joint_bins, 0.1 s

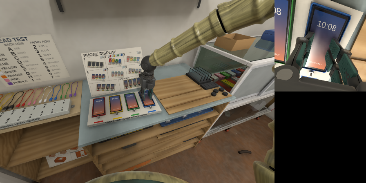R joints 136 17 36 111 -50 -49 42, 676 -58 894, 0 0 -100, 24 -97 0, 37. Torso joints 533. Base. Camera 133 0 1391, 76 0 -65, 1 -100 0

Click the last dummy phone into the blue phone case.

131 129 129 128 130 125 126 93 128 128 128 128
